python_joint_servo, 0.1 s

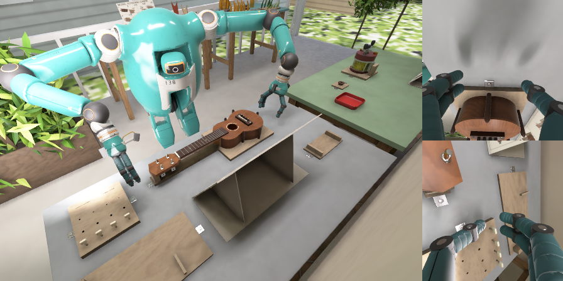R joints 42 87 -46 117 52 -47 60, 513 -357 111, 64 8 -76, 77 -7 64, 21, tips 0 -19 145, 12 19 146, -12 19 146. L joints 63 84 -69 101 -75 62 28, 426 344 56, 1 -28 -96, 100 5 -1, 89, tips 0 54 145, 12 -53 147, -12 -53 147. Torso joints 479. Base. Camera 995 -347 646, -63 38 -68, 54 84 -3
right.servo_j([0.738, 1.510, -0.802, 2.049, 0.902, -0.814, 1.041])
right.gripper.move(0.021)
right.move_thumb(0.000, -0.019, 0.145)
right.move_index(0.012, 0.019, 0.146)
right.move_middle(-0.012, 0.019, 0.146)
left.servo_j([1.096, 1.472, -1.212, 1.758, -1.314, 1.087, 0.488])
left.gripper.move(0.089)
left.move_thumb(0.000, 0.054, 0.145)
left.move_index(0.012, -0.053, 0.147)
left.move_middle(-0.012, -0.053, 0.147)
torso.move(0.479)
base.move(0.000, 0.000, 0.000)

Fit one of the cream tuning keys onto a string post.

right.servo_j([0.569, 1.496, -0.697, 2.044, 0.691, -0.715, 1.394])
